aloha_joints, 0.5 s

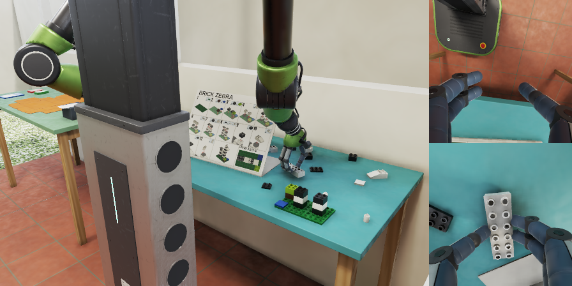R joints -30 20 52 -39 -50 -111, 558 -9 34, 0 0 -100, -95 32 0, 25, tips 0 -21 144, 12 21 146, -12 21 146. L joints -21 -50 127 -36 -96 -62, 132 271 137, -1 0 -100, -8 100 0, 50, tips 0 34 145, 12 -33 146, -12 -33 146. Torso joints 762. Base. Camera -503 -606 581, 68 64 -35, 68 -73 -2
[-0.364, -0.874, 2.217, -0.624, -1.670, -1.090, 0.39, 0.000, 0.034, 0.145, 0.012, -0.033, 0.146, -0.012, -0.033, 0.146, -0.519, 0.341, 0.901, -0.687, -0.864, -1.939, 0.20, 0.000, -0.021, 0.144, 0.012, 0.021, 0.146, -0.012, 0.021, 0.146, 0.762, 0.000, 0.000, 0.000]

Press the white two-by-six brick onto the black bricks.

[-0.364, -0.874, 2.217, -0.624, -1.670, -1.090, 0.39, 0.000, 0.034, 0.145, 0.012, -0.033, 0.147, -0.012, -0.033, 0.147, -0.436, 0.031, 1.521, -0.448, -1.023, -2.387, 0.08, 0.000, 0.008, 0.129, 0.012, -0.004, 0.136, -0.012, -0.005, 0.136, 0.762, 0.000, 0.000, 0.000]
